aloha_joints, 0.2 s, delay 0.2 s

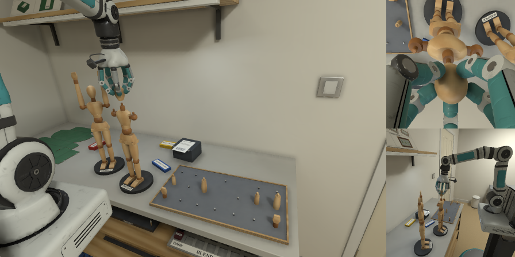R joints -6 -1 107 3 68 -26, 513 64 429, 10 6 -99, 85 51 12, 31, tips 0 -23 147, 23 -7 146, 14 19 147, -14 19 147, -22 -7 146. Torso joints 752. Camera -141 -408 600, 88 26 -41, 26 -96 -4
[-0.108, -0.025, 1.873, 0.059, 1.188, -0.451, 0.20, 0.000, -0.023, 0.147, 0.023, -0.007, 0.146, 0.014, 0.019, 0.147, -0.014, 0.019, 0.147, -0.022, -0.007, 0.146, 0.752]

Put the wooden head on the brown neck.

[-0.100, -0.029, 1.911, 0.076, 1.138, -0.468, 0.10, 0.000, -0.007, 0.139, 0.007, -0.004, 0.139, 0.001, 0.003, 0.136, -0.001, 0.003, 0.137, -0.007, -0.003, 0.139, 0.752]
